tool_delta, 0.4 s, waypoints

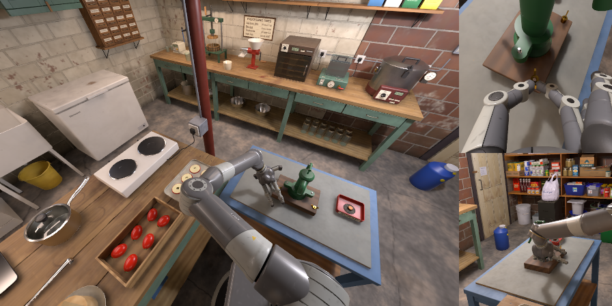R 275 866 521, 57 82 -12, -10 -7 -99, 0, tips 0 -12 175, 30 110 169, 0 9 178, -30 113 167. Base. Camera 1771, 0 74 68, 100 0 0

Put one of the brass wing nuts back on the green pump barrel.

R547484478490499515500t500511495i500495503m500481491r500487507 B500500500
